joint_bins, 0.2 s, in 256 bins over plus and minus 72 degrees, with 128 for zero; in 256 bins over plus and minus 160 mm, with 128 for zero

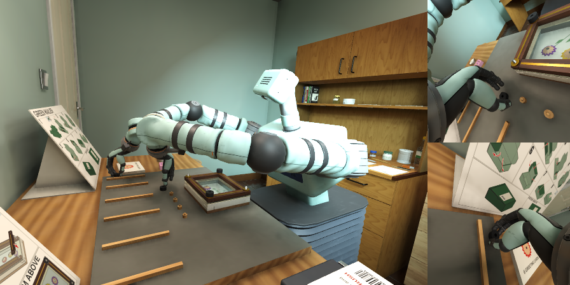R joints 127 50 -112 67 -121 83 -114, 744 -237 850, 0 1 -100, 73 -68 0, 15, tips 12 25 104, 21 53 105, 6 53 105. L joints 116 31 -74 55 -80 97 82, 599 -44 879, 0 0 -100, 45 89 0, 32, tips 13 -17 105, 20 -62 106, 5 -62 106. Torso joints 86. Base. Camera 749 594 1131, -43 -88 -19, -90 43 5

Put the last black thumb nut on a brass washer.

128 128 128 128 128 128 128 1 128 128 128 128 128 128 128 128 128 126 129 130 134 126 115 149 102 128 128 128 128 128 128 128 128 128 128 128 128 128
